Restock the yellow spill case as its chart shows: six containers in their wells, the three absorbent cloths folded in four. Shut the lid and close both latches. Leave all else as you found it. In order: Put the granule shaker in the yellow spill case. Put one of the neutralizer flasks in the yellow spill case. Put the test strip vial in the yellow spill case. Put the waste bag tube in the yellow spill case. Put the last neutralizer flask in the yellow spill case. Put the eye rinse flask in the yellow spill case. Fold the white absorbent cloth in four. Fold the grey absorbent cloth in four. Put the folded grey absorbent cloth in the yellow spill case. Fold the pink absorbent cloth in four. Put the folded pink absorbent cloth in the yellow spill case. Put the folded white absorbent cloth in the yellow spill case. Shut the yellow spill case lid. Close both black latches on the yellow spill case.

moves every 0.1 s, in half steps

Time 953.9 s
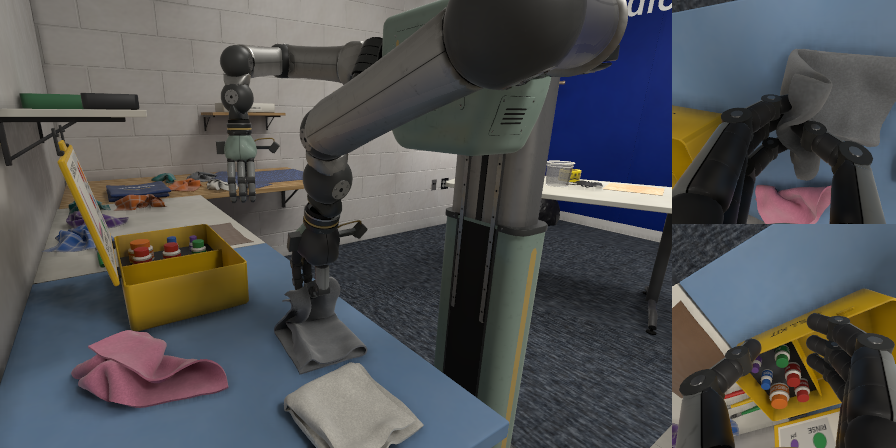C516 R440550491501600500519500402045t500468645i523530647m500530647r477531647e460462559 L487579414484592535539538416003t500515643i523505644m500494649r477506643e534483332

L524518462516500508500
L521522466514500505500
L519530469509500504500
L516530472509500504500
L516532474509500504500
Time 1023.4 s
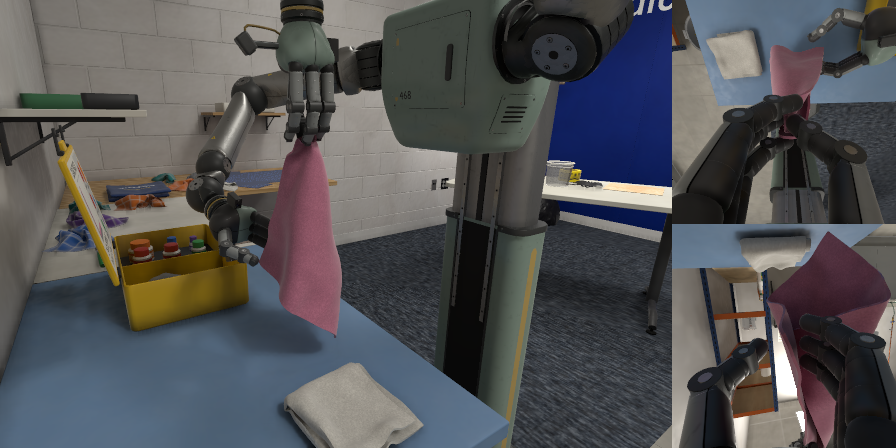C516 R468561407564531430574500567029t500475645i523523647m500522647r477522647e443489520 L487507397500600500457500590001t500511643i523508643m500493649r477504643e547407357

Rt500505500i500495500m500494500r500494500
Rt500505500i500495500m500494500r500494500
Rt500505500i500495500m500494500r500494500
Rt500505500i500495500m500494500r500494500
Rt500505500i500495500m500494500r500494500
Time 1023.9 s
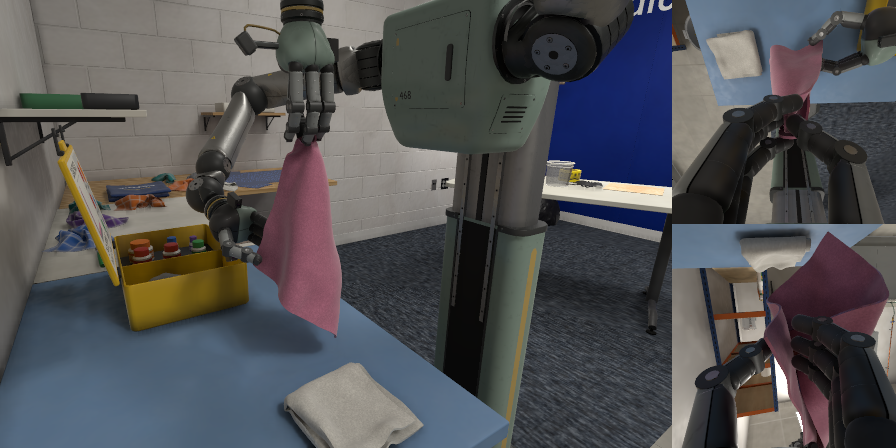C516 R468561407564531430574500567014t500482645i523516647m500513647r477513647e443489520 L487507397500600500457500590001t500511643i523508643m500493649r477504643e547407357

Rt500505500i500495500m500494500r500494500
Rt500505500i500495500m500494500r500494500
Rt500505500i500495500m500494500r500494500
Rt500505500i500495500m500493499r500494499
Rt500505500i500495500m500493499r500494499
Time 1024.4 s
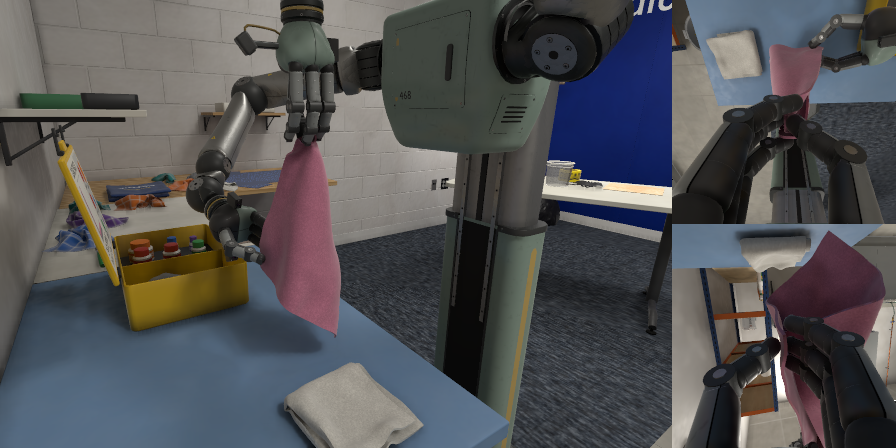C516 R468561407564531430574500567001t500488646i523509647m500506648r477505647e443489520 L487507397500600500457500590001t500511643i523508643m500493649r477504643e547407357

Rt500507500i500495500
Rt500502499i500494500m500497499
Ri500494500
Rt500509496i500498499m500492497r500498499
Rt500515494i500497498m500489496r500495498
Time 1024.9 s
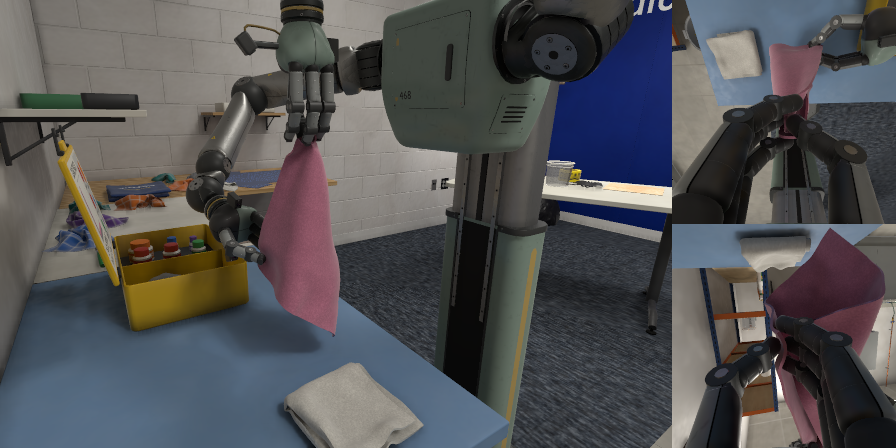C516 R468561407564531430574500567000t500489646i523501647m500506648r477501646e443489520 L487507397500600500457500590001t500511643i523508643m500493649r477504643e547407357

Rt500520491i500495496m500486494r500492496
hold
hold
hold
hold
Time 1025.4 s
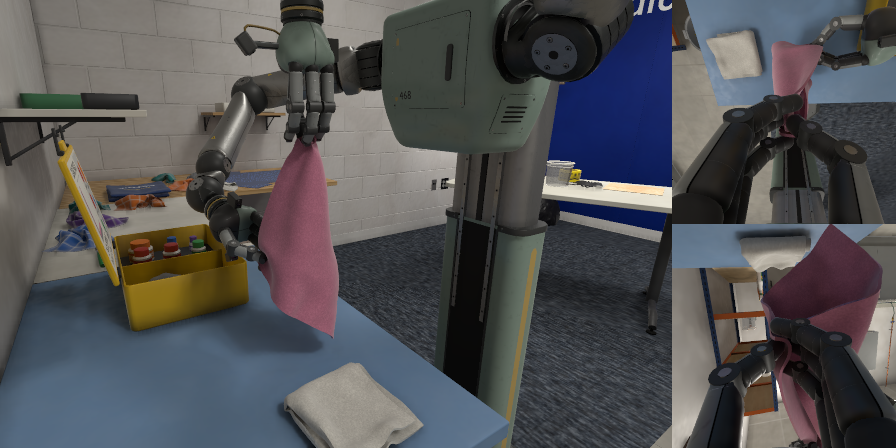C516 R468561406564531430574500567000t500492645i523497643m500508649r477497644e443489520 L487507397500600500457500590001t500511643i523508643m500493649r477504643e547407357

hold
hold
hold
hold
hold
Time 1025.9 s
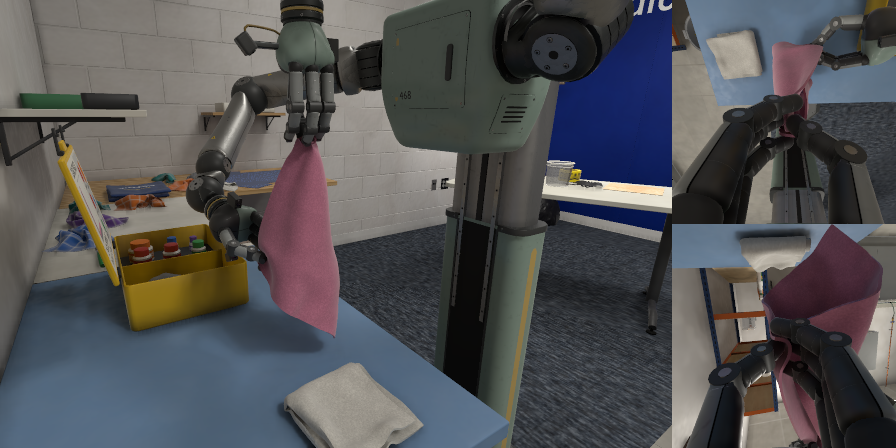C516 R468561407564531430574500567000t500492645i523497643m500508649r477497644e443489520 L487507397500600500457500590001t500511643i523508643m500493649r477504643e547407357

hold
hold
hold
hold
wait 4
R499496504505500503500 L503500495500504500500
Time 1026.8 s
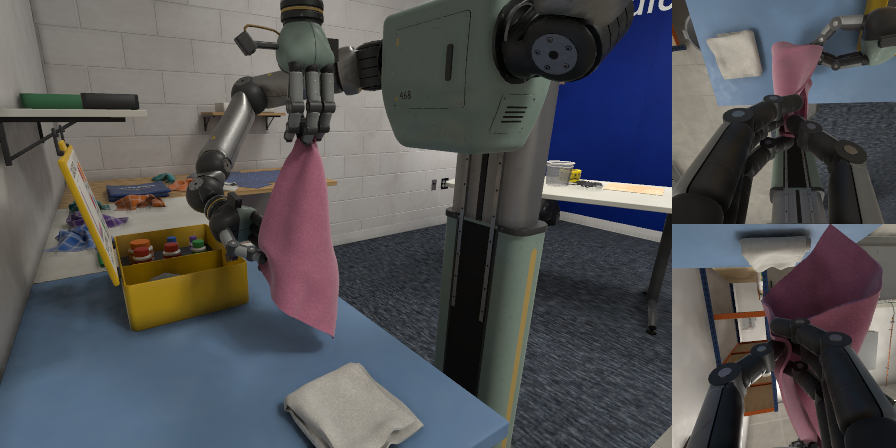C516 R468561407564531430574500567000t500492645i523497643m500508649r477497644e443489520 L487507397500600500457500590001t500511643i523508643m500493649r477504643e547407357

R494492510508500506500 L504500493500508500500
R493488512510502508500 L504500491500510500500
R491488514512502509500 L504502489500512500500
R489488515514502509500 L501502487500514502500
R489488515515502511500 L501504487500514502500
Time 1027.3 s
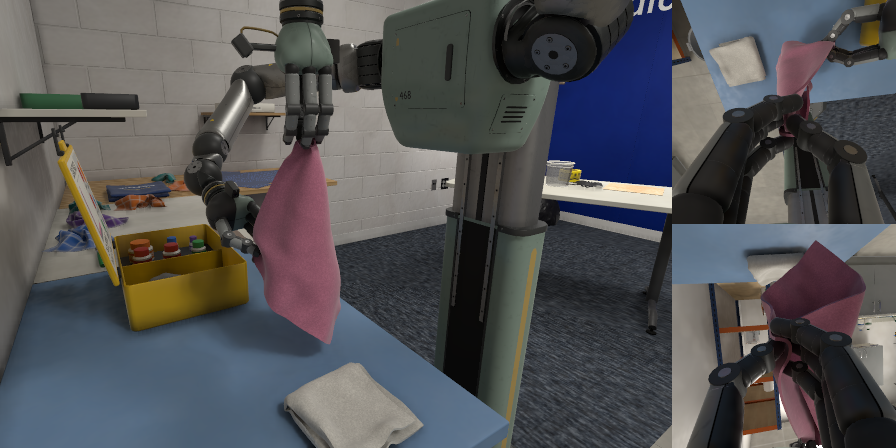C516 R465558410560544433575499566000t500492645i523497643m500508649r477496644e442482522 L487508394500600500467500594001t500511643i523508643m500493649r477504643e548408356

R490484517515502513500 L503504487500516500500
R488482519517504512500 L503506487500516500500
R488482519517504512500e497454503 L501506485500516500500
R488480519518502514500e498454500 L501508485500518500500
R488478517520502514500e500456498 L501508485500520500500
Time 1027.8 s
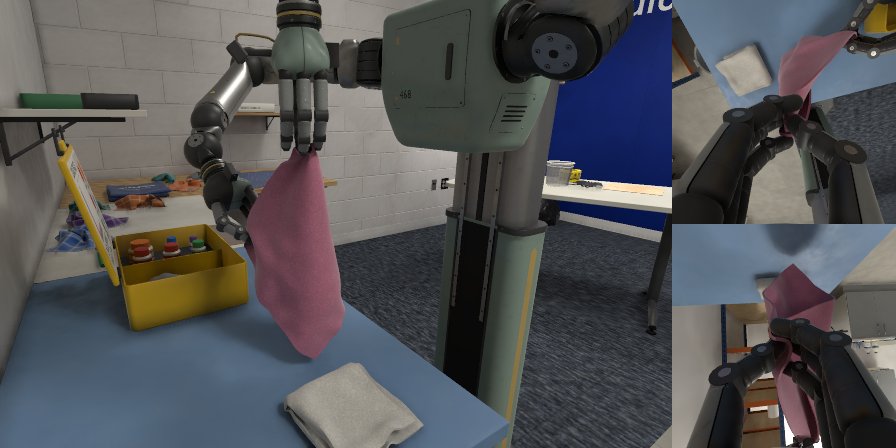C516 R461554416552561439577498564000t500492645i523497643m500508649r477495644e442470525 L486510391500600500483500598000t500511643i523508643m500493649r477504643e548408355

R488478517520504514500 L501510485500520500500
R488476517522504515500 L499512486500520500500
R488474519522504515500 L499512486500520502500
R490474519522502515500 L499514486500522502500
R492474516522502515500 L497514488500522500500
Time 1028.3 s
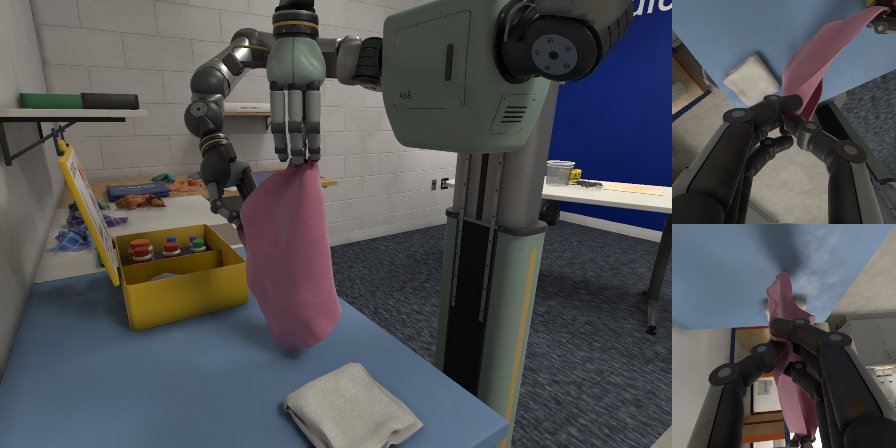C516 R457548421540578452580496560000t500492645i523497643m500508649r477495644e443459525 L485514387500600500502500600000t500511643i523508643m500493649r477504643e548409354

R489472515523504517500 L495516489500522500500
R491472514523504517500 L495516489500520500500
R491472514522504515500 L496516491500520500500
R493470512520504516500 L494516493500520500500e487502507
R494470512520504516500 L492516494500520502500e485506506
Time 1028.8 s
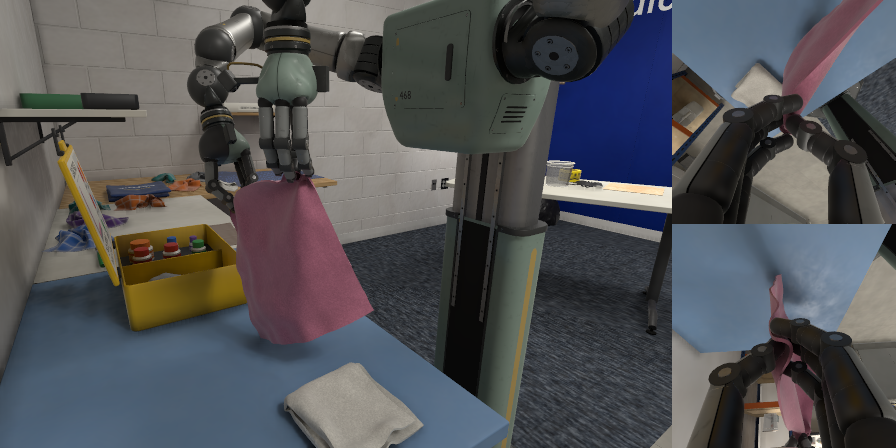C516 R453541425525591467583498556000t500492645i523497643m500508649r477495644e444447520 L483519384500600500522500598000t500511643i523508643m500493649r477504643e545411354

R494472512520502516500 L492516494500520502500e484516493
R496474509520502514500 L494516493500520500500e482526486
R497476505520504514500 L492516494500518500500e482520492
R497476505519504512500 L493514496500518500500e484512500
R497474507517502512500 L493514497500518500500
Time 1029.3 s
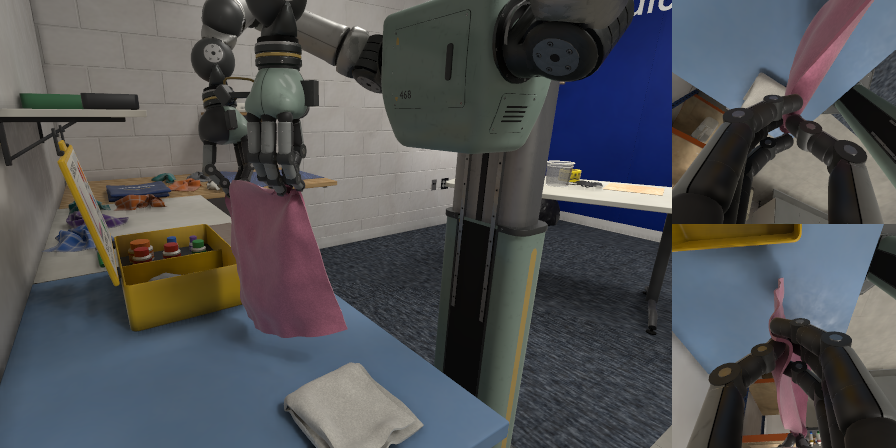C516 R451534428513598483584498554000t500492645i523497643m500508649r477495644e447436511 L480523383500600500539500592000t500511643i523508643m500493649r477504643e541414353

R497476507517502512500 L494514501500516500500
R499478504515502511500 L494512501500514502500
R499482504512502509500 L494510499499514502500
R500482502512504509500e515472466 L494510499498512500500
R500484502512502509500 L494510501500510500500
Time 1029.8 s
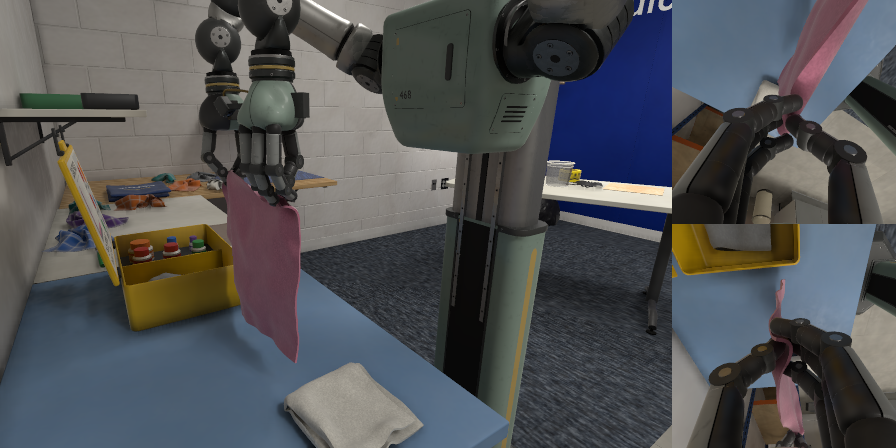C516 R450529429503600496586500551000t500493645i523497643m500508649r477495644e450429502 L477527383500600500550500586000t500511643i523508643m500493649r477504643e538416354

R500486502510502508500 L496508501500510500500
R500492502 L500504500
R500496502502500501500
hold
R502498501
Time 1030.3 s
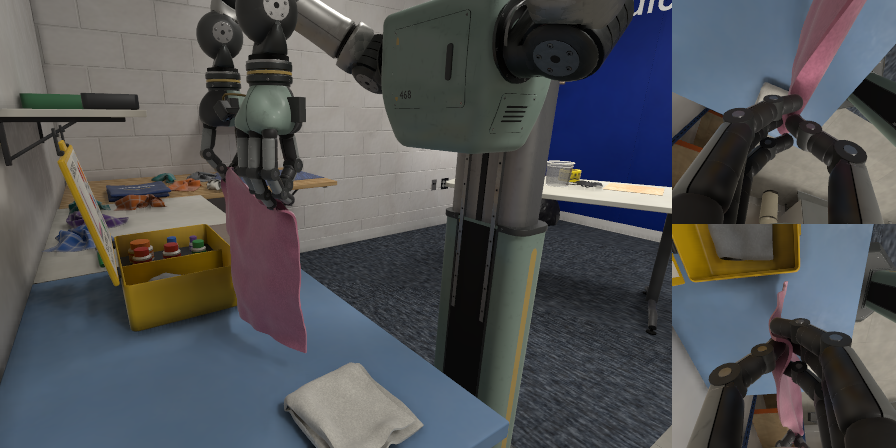C516 R449528429500600500586500551000t500493645i523497643m500508649r477495644e452426498 L477528383500600500553500585000t500511643i523508643m500493649r477504643e537416354

hold
hold
R502498501
hold
hold
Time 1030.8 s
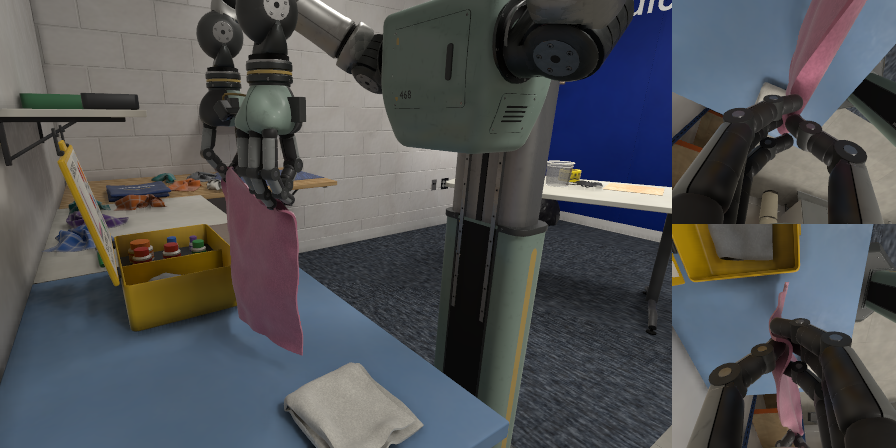C516 R449528429500600500586500551000t500493645i523497643m500508649r477495644e452426498 L477528383500600500553500585000t500511643i523508643m500493649r477504643e537416354

hold
hold
hold
hold
hold
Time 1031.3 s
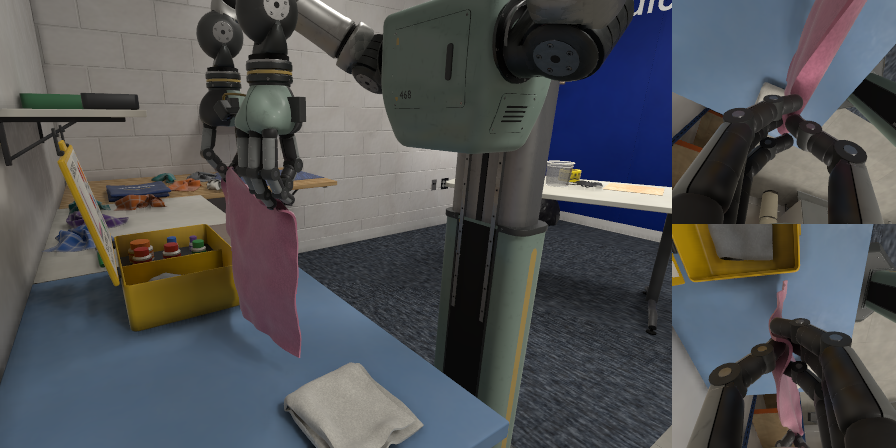C516 R449528429500600500586500551000t500493645i523497643m500508649r477495644e452426498 L477528383500600500553500585000t500511643i523508643m500493649r477504643e537416354

hold
hold
hold
hold
hold
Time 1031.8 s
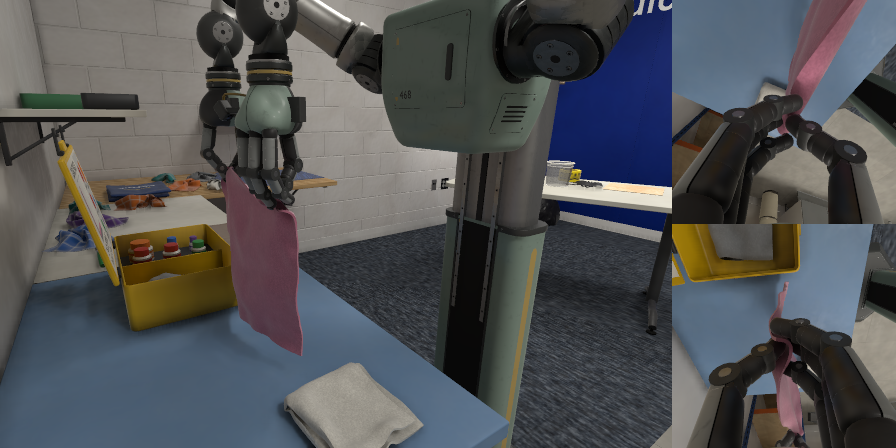C516 R449528429500600500586500551000t500493645i523497643m500508649r477495644e452426498 L477528383500600500553500585000t500511643i523508643m500493649r477504643e537416354

hold
hold
hold
hold
hold
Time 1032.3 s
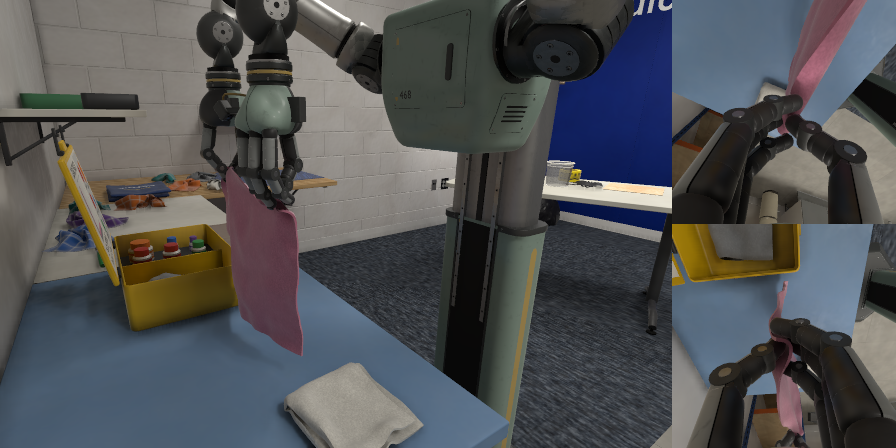C516 R449528429500600500586500551000t500493645i523497643m500508649r477495644e452426498 L477528383500600500553500585000t500511643i523508643m500493649r477504643e537416354

hold
hold
R504504501 L504504501
R506512501 L506512501
R508520500 L508520500
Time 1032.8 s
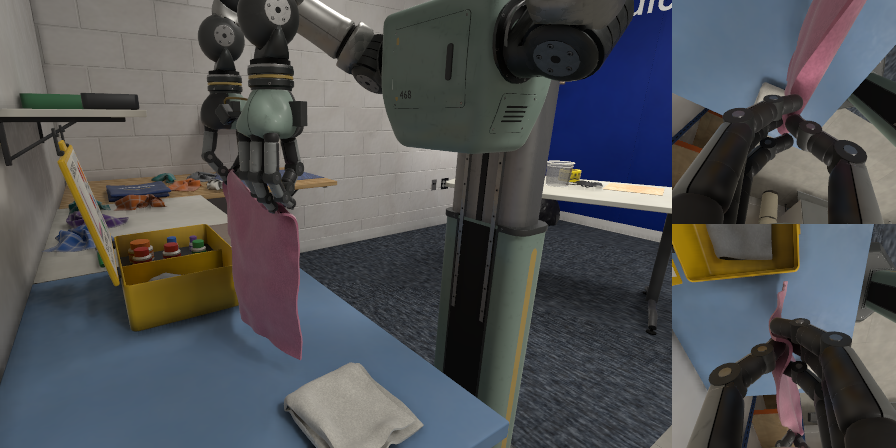C516 R450530429500600500586500551000t500493645i523497643m500508649r477495644e452427498 L477530383500600500553500585000t500511643i523508643m500493649r477504643e536417354

R510526500 L510526500
R517530502 L517530502502502500500
R522532507 L522532505
R527528512 L527528510
R530524515 L530524515
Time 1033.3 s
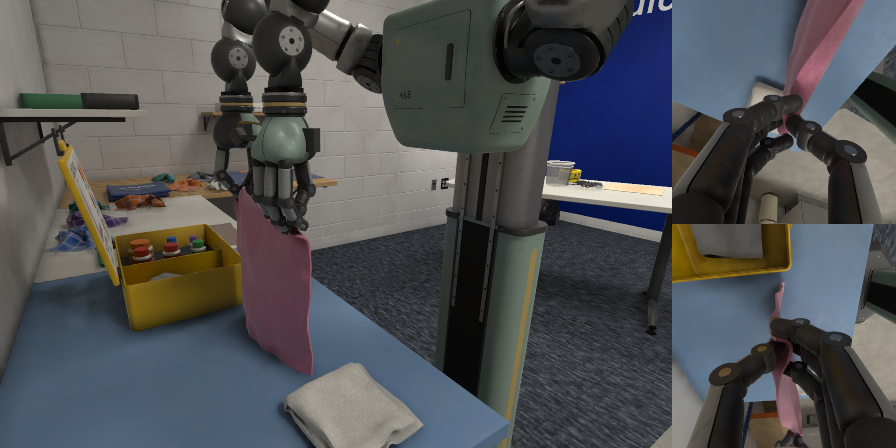C516 R455538431500600500586500551000t500493645i523497643m500508649r477495644e450431497 L482538385500600501554499584000t500511643i523508643m500493649r477504643e535421352

R531520517 L531520519
R531522519 L533520519
R531522519 L531522517
R531522517e498508499 L531524517501500498500
R529524518501502498500e497508495 L531524517
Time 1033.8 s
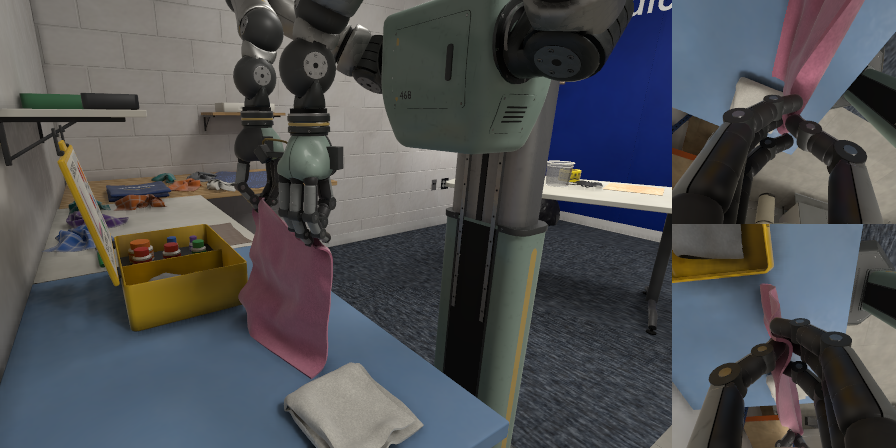C516 R463544435500600500586500551000t500493645i523497643m500508649r477495644e448434498 L490544390501600501554498584000t500511643i523508643m500493649r477504643e534424350

R529524518503502495500 L531524517501500498500
R528524516503500495500 L530524515503500495500
R526526516 L528526516e488528491
R528526516501500498500 L526526516501500498500e488536484
R528528516503500495500 L528526516503500495500e489536486
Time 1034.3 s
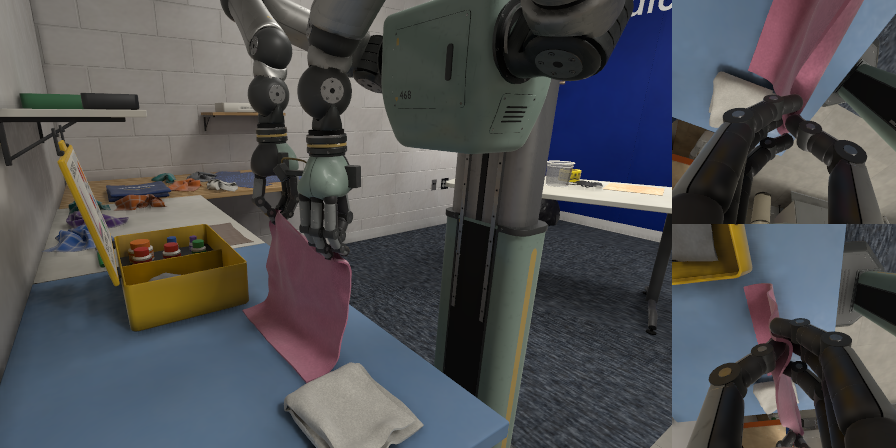C516 R470552440504600502586495551000t500493645i523497643m500508649r477495644e446438496 L497552394504600503553495584000t500511643i523508643m500493649r477504643e531430348

R526528514 L528528514
R526528514501500496500 L526528514501500498500
R526528514503500495500 L526528514503500495500
R524528515503500495500 L526528514503500495500
R524530515503500495500 L526530514503500495500
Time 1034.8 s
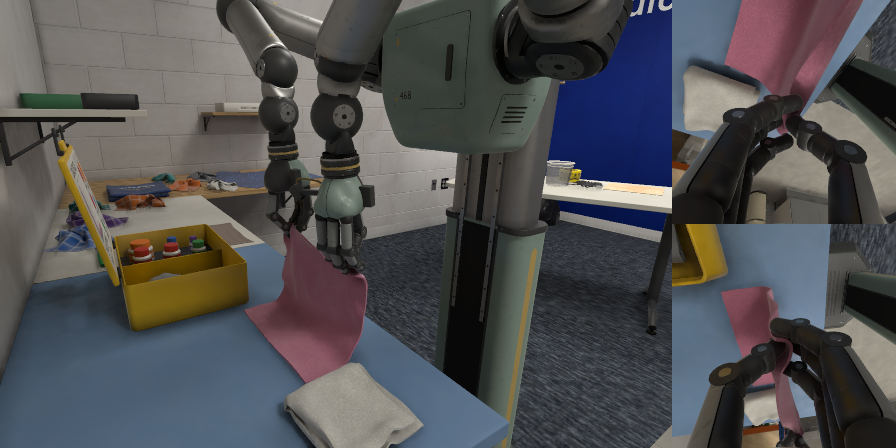C516 R477560444508600505586490551000t500493645i523497643m500508649r477495644e444444494 L504560398508600505553491584000t500511643i523508643m500493649r477504643e527437347

R524530515 L526530514503500495500
R524530515503500497500 L524530513503500495500
R524530513503500495500 L524530513
R524530513501500496500 L524530513501502498500
R524530513501500496500e495522489 L524530515503502495500e488540494
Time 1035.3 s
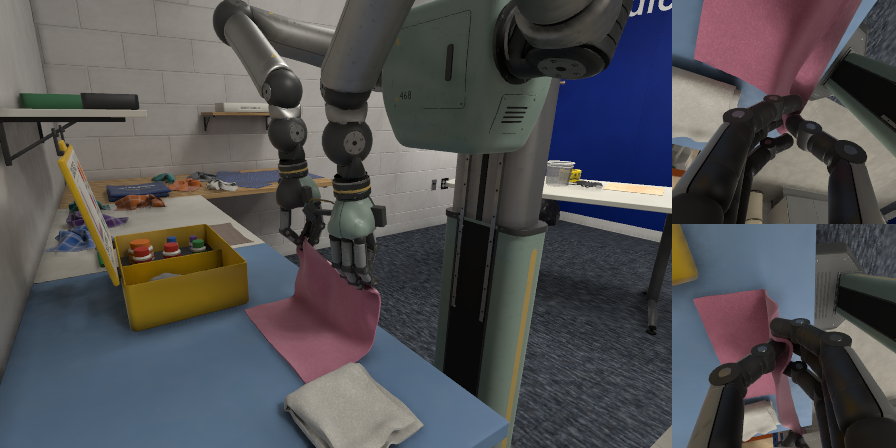C516 R483569447512599507585486551000t500493645i523497643m500508649r477495644e443451492 L510568401512599508553487584000t500511643i523508643m500493649r477504643e523444347

R522528513503500495500e497522488 L522528513503500495500e494548485
R519524510e493532497 L519524510e495540489
R516516507501500498500e493534504 L514516507501500498500
R510510506e494528508 L512510506
R505506505 L507506504
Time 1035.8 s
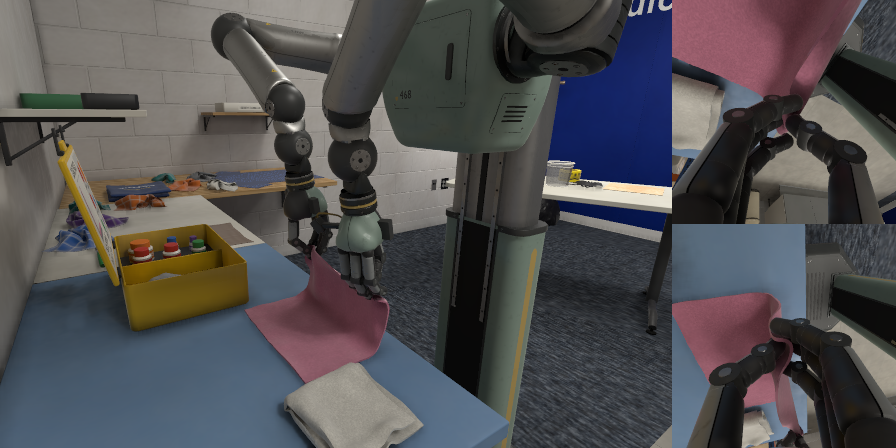C516 R487574449515599509585483550000t500493645i523497643m500508649r477495644e441458491 L514574404515598509553484584000t500511643i523508643m500493649r477504643e522452346

hold
hold
hold
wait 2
R500498502
L500498502
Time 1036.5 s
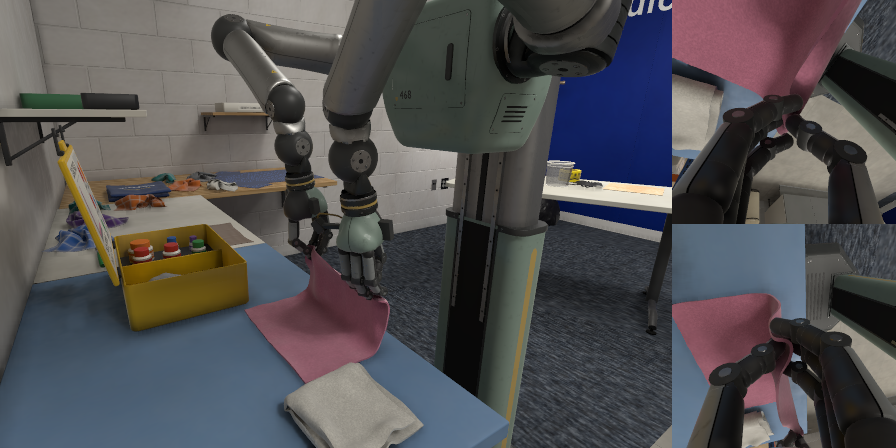C516 R487574450515599509585483550000t500493645i523497643m500508649r477495644e441459491 L514574404515598509553484584000t500511643i523508643m500493649r477504643e522453346

R500500502
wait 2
R502498500
L502500500
R497500497 L500500498501500498500
R490500494501502498500 L495502495
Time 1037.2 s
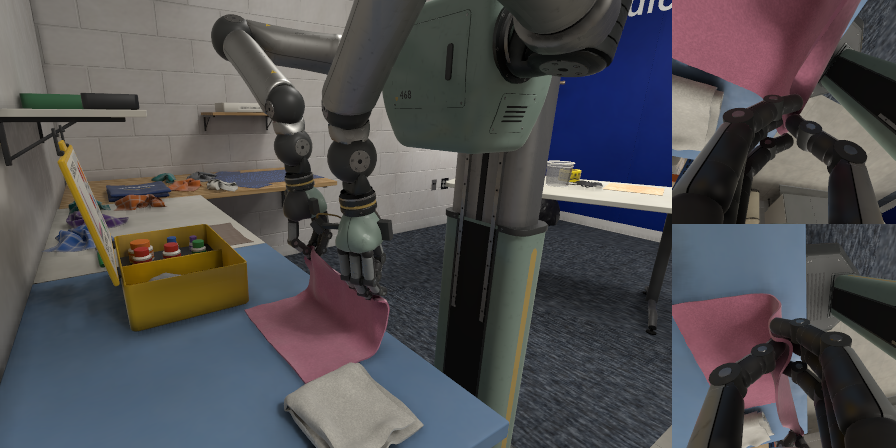C516 R486574449515599509585483550000t500493645i523497643m500508649r477495644e441459491 L514574404516598510552484584000t500511643i523508643m500493649r477504643e522453346

R486502491503502493500 L488504491503500495500
R481504488504500493500 L482506486504500493500
R476506485506500492500 L478510485504500493500
R473508482506500492500 L476512483504500491500
R471512482504500493500 L476514483504500491500
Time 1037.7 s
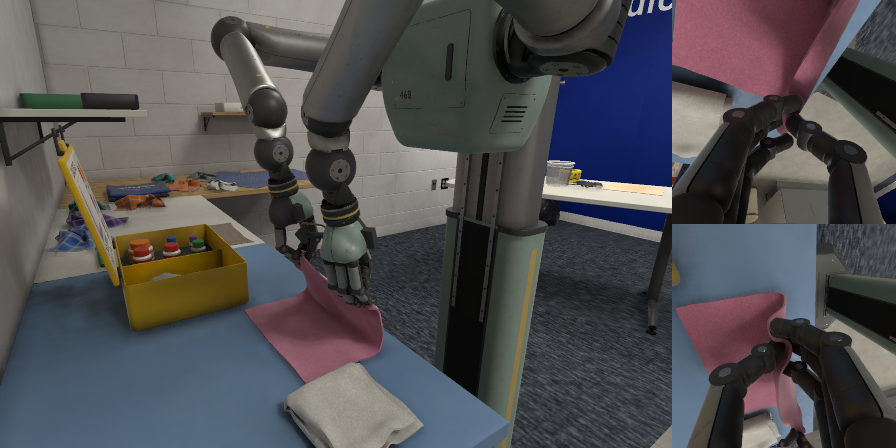C516 R480576446521597513584475549000t500493645i523497643m500508649r477495644e441460490 L508576400522597513551477583000t500511643i523508643m500493649r477504643e521455345

R474516484504500493500 L478516485504500493500
R476518483503500493500 L480518484503500495500
R476518485503500495500 L480520486503500495500
R476520487503500495500e501524485 L481522488503500495500
R478522485503500495500e499536488 L481524488503500495500
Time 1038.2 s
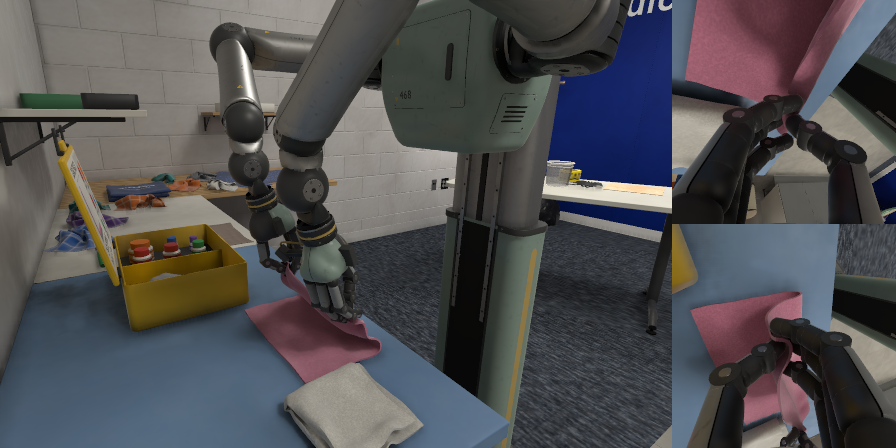C516 R473581441527595516582468548000t500493645i523497643m500508649r477495644e441465486 L502582396527595516550471582000t500511643i523508643m500493649r477504643e519460346

R478524487 L483526488503500495500
R481526490501500498500 L485526489
R483528490503500495500 L488526491501500498500
R486530491 L490528492501500498500
R490528492501502498500 L492528494501500498500
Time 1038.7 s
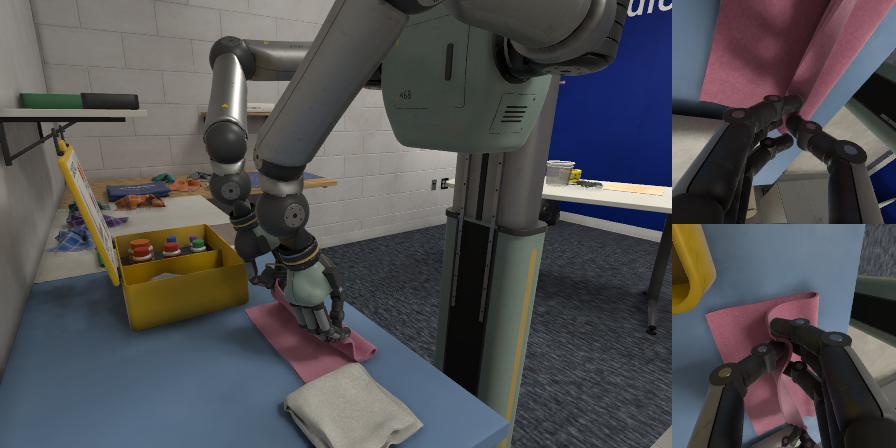C516 R468589438531593519580464547000t500493645i523497643m500508649r477495644e442472481 L497589393531593519548468581000t500511643i523508643m500493649r477504643e517466349

R492524494 L495524495501500498500
R495518497 L495516497
R496512499500500500500 L498512499
L500506500500500500500
hold
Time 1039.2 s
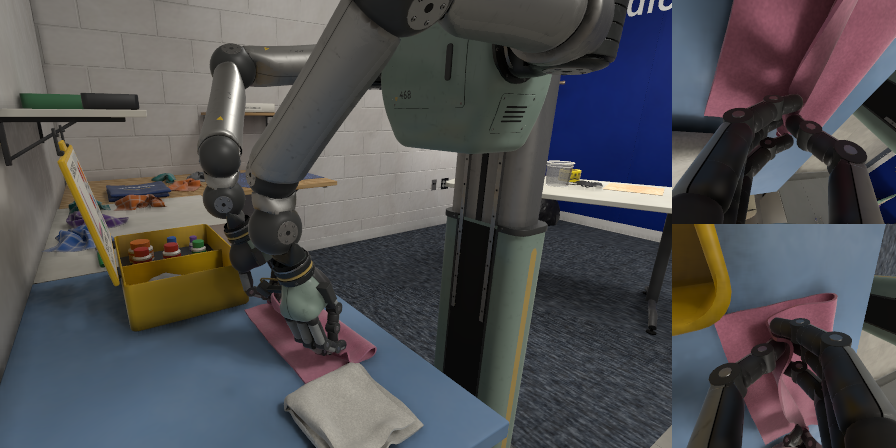C516 R466594437532593519580463547000t500493645i523497643m500508649r477495644e443476479 L496594392532593519548466581000t500511643i523508643m500493649r477504643e515470350

hold
R500498498 L500498498
R497498497 L495498495
R493498496 L488498491
R493500496e501512494 L485498489
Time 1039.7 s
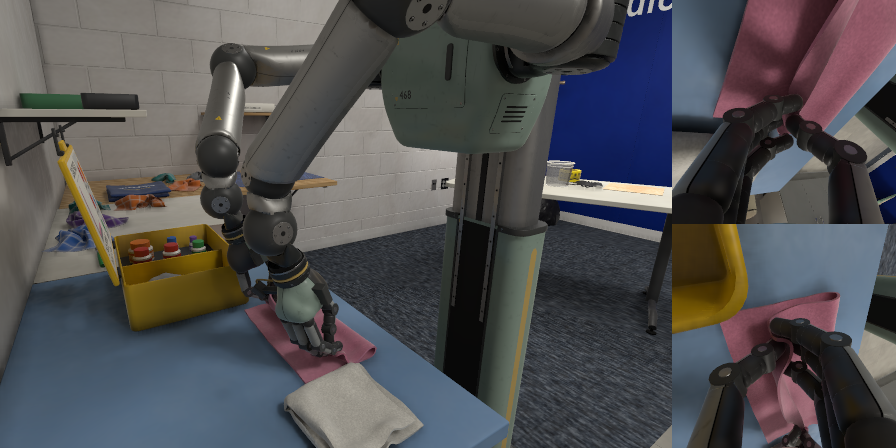C516 R464594436532593519580463547000t500493645i523497643m500508649r477495644e443476479 L494594391532593519548466581000t500511643i523508643m500493649r477504643e515470351

R492500494e501518496 L485498489
R492498494e501514494 L485498489
R493496496e501508494 L488498491
R497498497 L492500494
hold
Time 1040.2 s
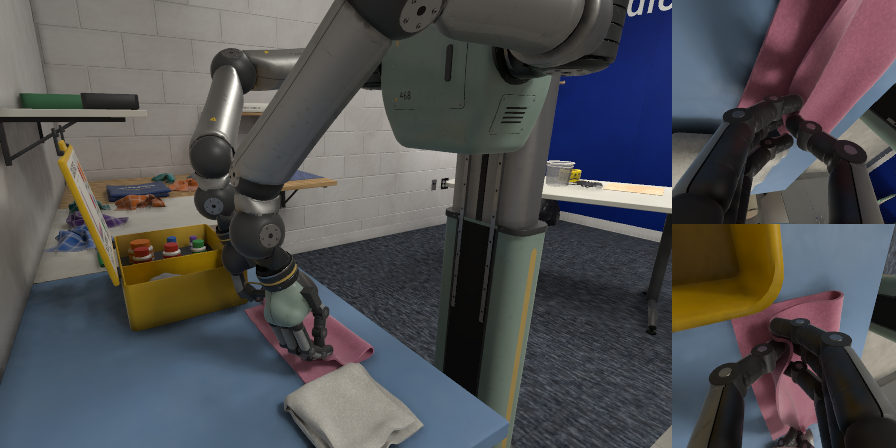C516 R462594434532593519580463547000t500493645i523497643m500508649r477495644e443478479 L490594388532593519548466581000t500511643i523508643m500493649r477504643e514470352

L500498500
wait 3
L497500497
L490500494
L488502493
L490502494
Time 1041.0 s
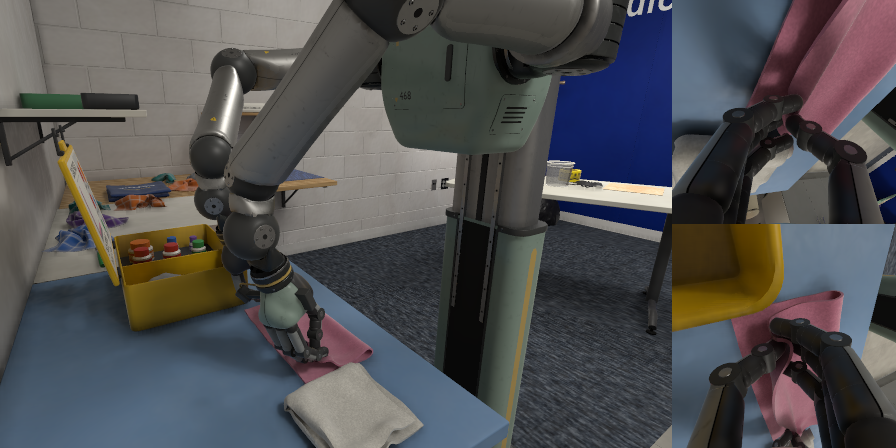C516 R462594434532593519580463547000t500493645i523497643m500508649r477495644e443478479 L488594387532593519548466581000t500511643i523508643m500493649r477504643e513471353

L495500495
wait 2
L502498501
Rr500498499
Rt500508495i500506502m500491495r500505501 Lt500495498i500493502m500508496r500494502
Rt500495498i500516503m500503497r500517503 Lt500504500i500482503m500496497r500483503
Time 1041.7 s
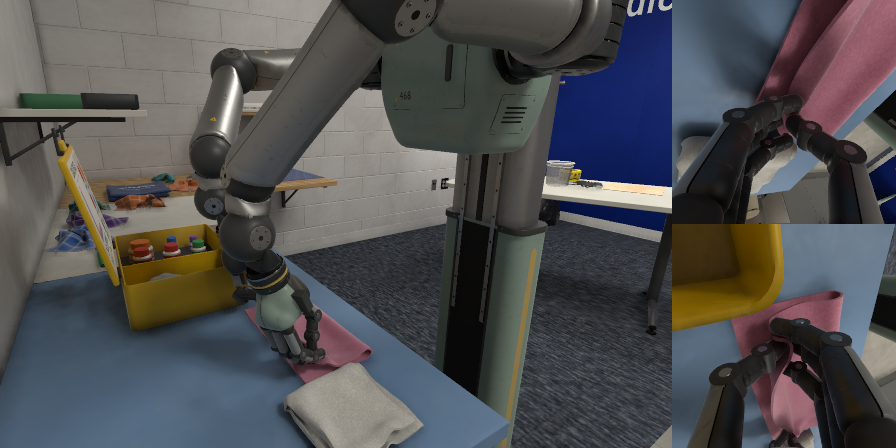C516 R462594434532593519580463547000t500493645i523498643m500509649r477496644e443478479 L487594387532593519548466581001t500511643i523506643m500492649r477503643e513471353

Rt500486500i500519503m500511498r500520503 Lt500511502i500478503m500488498r500482503
Rt500484501i500519502m500512498r500518502 Lt500513502i500481502m500487498r500481502
Rt500487501i500512501r500513501 Li500484502m500489500
Rt500494500 Lt500505501i500491501m500495500
Rt500498500m500501500
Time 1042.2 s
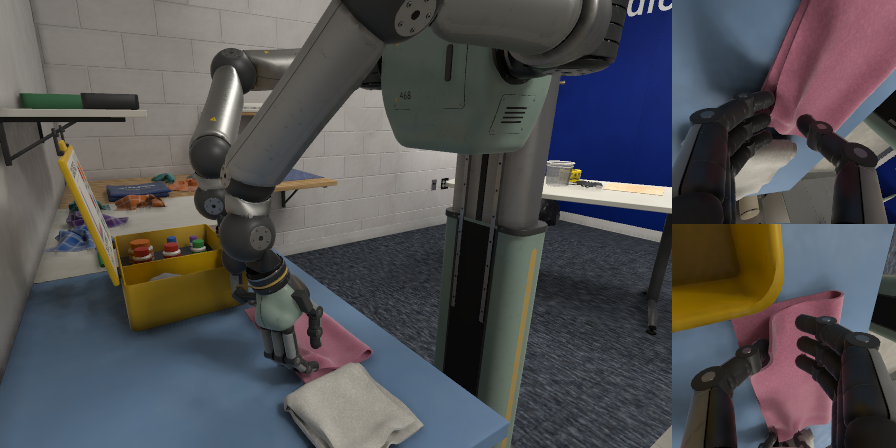C516 R462594434532593519580463547026t500478645i523520647m500521646r477519647e443478479 L487594387532593519548466581026t500522645i523480647m500479646r477481646e513471353

hold
Lr500499500
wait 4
R495494497 L495492495
R490486494 L486486491
R483478490 L479474489498498500500
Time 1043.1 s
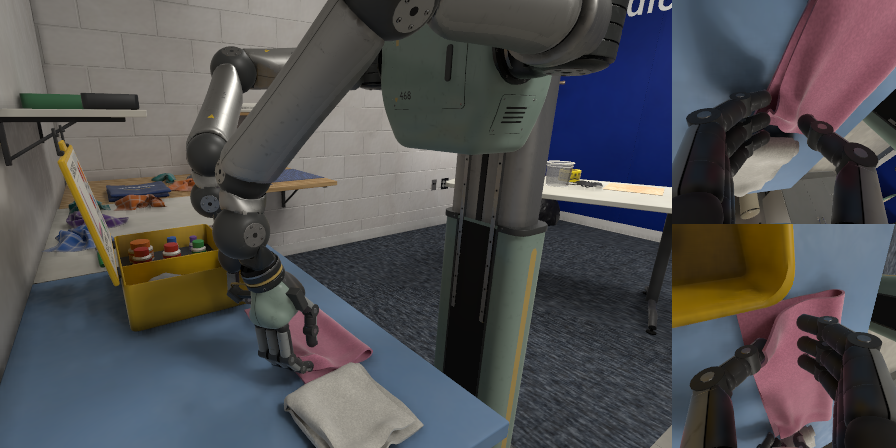C516 R461592434532593519580463547026t500477645i523521647m500521646r477521647e443477478 L485592385532593519548467581027t500523645i523479647m500479646r477479646e513470354

R481470488 L476466487498496500500
R481458490499504506500 L477460489493486504500
R486448493498510511500 L484458493487478507500
R493444497497512513500 L491454498484474510500
R496442501497512513500 L493454504484472510500
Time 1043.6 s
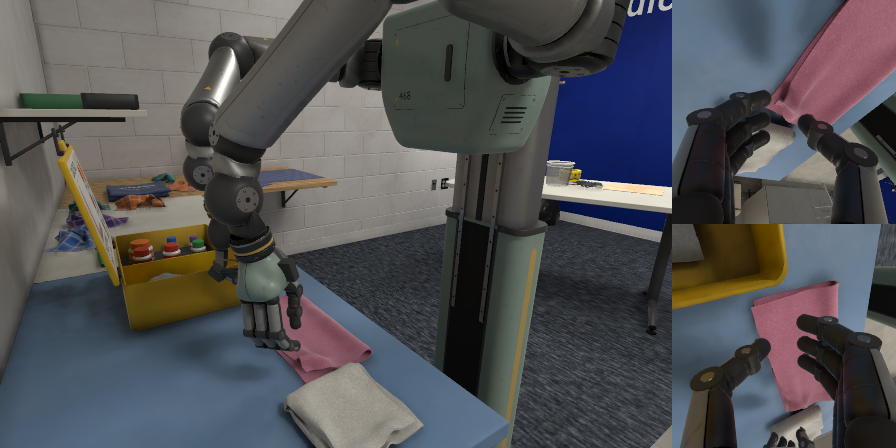C516 R456580431526595515586470542026t500477645i523521647m500521646r477521647e442470481 L479581383524596515534478591027t500523645i523479647m500479646r477479646e515462351

R496446509497514513500 L495460505487472507500
R495452514499516513500 L497470505491470504500
R496464517498520509500 L501478504493470504500
R498472519499522506500 L503482503493470504500
R497474523499524506500 L501484506493468504500
